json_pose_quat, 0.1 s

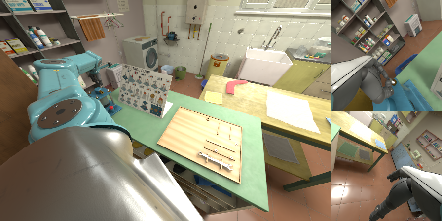R 371 -450 1142, 0 0 -100, 97 -24 0, 96, tips 15 -12 123, 21 106 124, 4 106 125. L 127 886 1043, 0 0 -100, 34 -94 0, 3, tips 17 -33 107, 18 -57 108, 6 -45 63. Base. Head 53 45. Camera 89 65 1459, 43 57 -70, 80 -60 0
{"right": {"position": [0.371, -0.450, 1.142], "rotation": [0.000, -0.789, -0.615, 0.002], "gripper": 0.096, "thumb": [0.015, -0.012, 0.123], "index": [0.021, 0.106, 0.124], "middle": [0.004, 0.106, 0.125]}, "left": {"position": [0.127, 0.886, 1.043], "rotation": [0.002, 0.985, 0.171, 0.000], "gripper": 0.003, "thumb": [0.017, -0.033, 0.107], "index": [0.018, -0.057, 0.108], "middle": [0.006, -0.045, 0.063]}, "base": [0.000, 0.000, 0.000], "head": [0.922, 0.779]}

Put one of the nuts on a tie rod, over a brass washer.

{"left": {"position": [0.127, 0.886, 1.042], "gripper": 0.000, "thumb": [0.017, -0.039, 0.104], "index": [0.019, -0.051, 0.105]}}
